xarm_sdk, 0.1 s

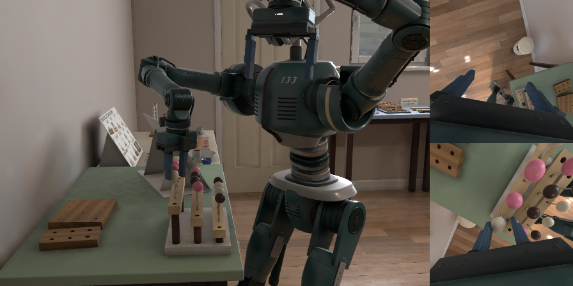R 425 -74 211, 5 -6 -100, -99 -16 -4, 40. L 451 352 508, 20 8 -98, 42 -91 1, 110. Base. Camera 1102 1010 567, -59 -78 -21, -80 60 -2
right.set_servo_cartesian([425.2, -73.5, 210.6, -177.6, -4.1, -81.1])
right.set_gripper_position(306)
left.set_servo_cartesian([451.4, 351.7, 507.9, 179.5, -12.3, 25.1])
left.set_gripper_position(850)
base.move(0.0, 0.0, 0.0)

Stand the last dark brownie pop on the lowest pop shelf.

right.set_servo_cartesian([424.3, -75.2, 242.6, -177.8, -4.1, -81.1])
left.set_servo_cartesian([451.3, 351.7, 507.9, 179.5, -12.3, 25.1])
base.move(-0.2, 0.0, 0.0)
